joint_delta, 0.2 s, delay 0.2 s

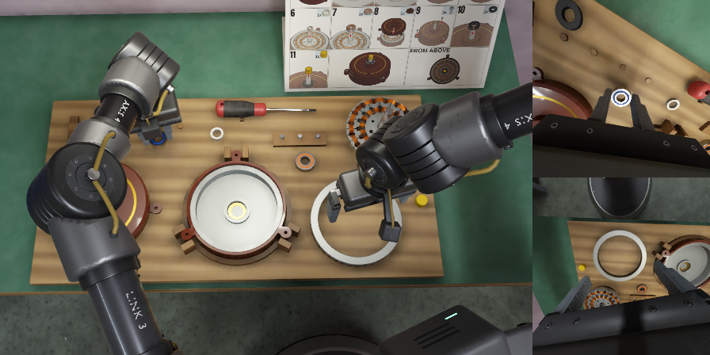R joints 140 7 -121 127 -42 28 -152, 380 -75 187, 0 0 -100, 0 100 0, 110. L joints 105 14 -127 61 -67 29 -43, 660 235 63, 0 0 -100, -2 -100 0, 34. Torso joints 696. Base. Camera 128 166 1088, 35 -10 -93, -28 -96 0

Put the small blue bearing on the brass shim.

L541555601753462409676467
